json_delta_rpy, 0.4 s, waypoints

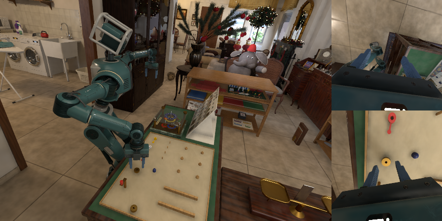R 240 -533 55, 1 0 -100, 100 5 1, 47. L 299 360 240, 0 0 -100, 92 -38 0, 86. Base. Camera 281 -1164 714, 10 88 -47, 99 -7 9

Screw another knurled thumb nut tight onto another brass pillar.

{"right": {"position": {"x": -1.5, "y": 2.9, "z": -32.0}, "rotation": {"roll": 0.0, "pitch": 0.0, "yaw": 0.5}}}
